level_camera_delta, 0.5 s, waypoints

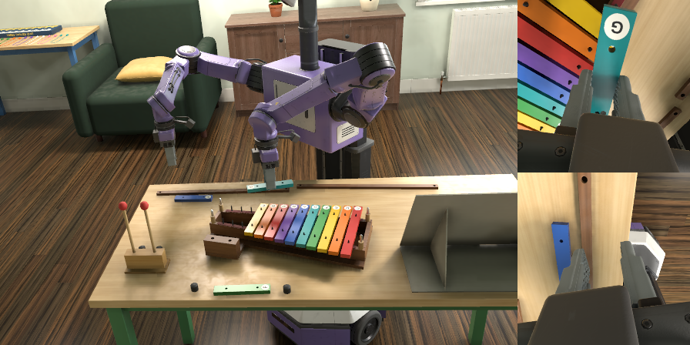R -370 787 1588, 1 100 0, -13 0 99, 35. L -27 763 1334, 0 100 0, -15 0 99, 25. Base. Camera 913, -4 48 88, 100 8 0

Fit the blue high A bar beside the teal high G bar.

R567571426500528501500 L472507449500597500492 B500500500
